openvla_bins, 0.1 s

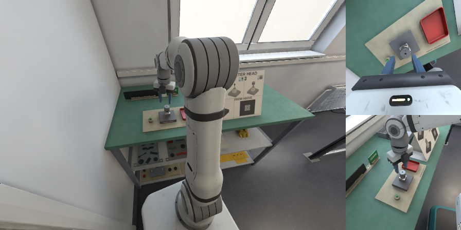R -45 -85 691, 0 73 69, 97 18 -19, 46. Camera 560, 0 -73 -68

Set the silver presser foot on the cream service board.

129 128 128 128 128 128 106
